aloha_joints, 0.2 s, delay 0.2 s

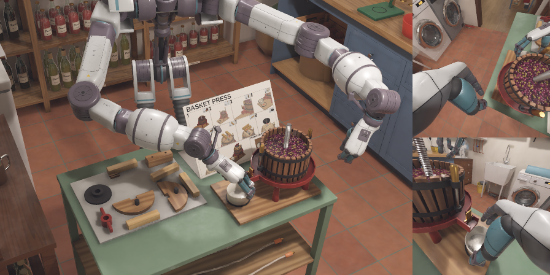R joints 87 23 -84 84 68 -41 36, 756 151 91, -21 33 -92, 84 54 1, 99, tips 22 -2 153, 29 117 155, 6 117 154. L joints 103 44 -77 40 99 -90 -27, 820 512 246, -53 -3 -85, -76 47 45, 3, tips 21 -41 153, 24 -76 155, 9 -54 93. Torso joints 496. Base. Camera 2112 -333 1449, -76 20 -62, 23 97 3
[1.803, 0.767, -1.350, 0.692, 1.726, -1.570, -0.474, 0.03, 0.021, -0.041, 0.153, 0.024, -0.076, 0.155, 0.009, -0.054, 0.093, 1.521, 0.402, -1.466, 1.460, 1.187, -0.720, 0.623, 0.83, 0.022, -0.002, 0.153, 0.029, 0.117, 0.155, 0.006, 0.117, 0.154, 0.496, 0.000, 0.000, 0.000]

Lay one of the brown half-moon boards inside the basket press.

[1.803, 0.770, -1.350, 0.700, 1.725, -1.570, -0.469, 0.03, 0.021, -0.041, 0.153, 0.024, -0.076, 0.155, 0.009, -0.055, 0.092, 1.554, 0.465, -1.503, 1.546, 1.035, -0.729, 0.768, 0.71, 0.022, 0.007, 0.153, 0.029, 0.109, 0.155, 0.006, 0.108, 0.154, 0.496, 0.000, 0.000, 0.000]
